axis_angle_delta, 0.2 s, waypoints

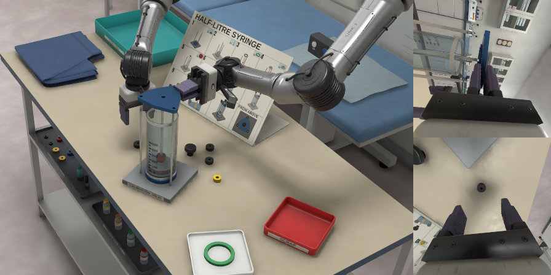R 535 -228 119, 1 -1 -100, 99 -16 1, 70. L 507 -61 277, 100 1 -1, 1 0 100, 10. Base. Camera 1433 1037 1191, -55 -59 -59, -76 65 6

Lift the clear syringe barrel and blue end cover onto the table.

right position: 0.1 0.1 5.5; rotation: 0.22 0.98 0.00 0.2; gripper: 9.4
left position: -1.6 2.0 2.7; rotation: 0.06 -1.00 -0.01 0.4; gripper: 0.0
base: 0.0 0.0 0.0
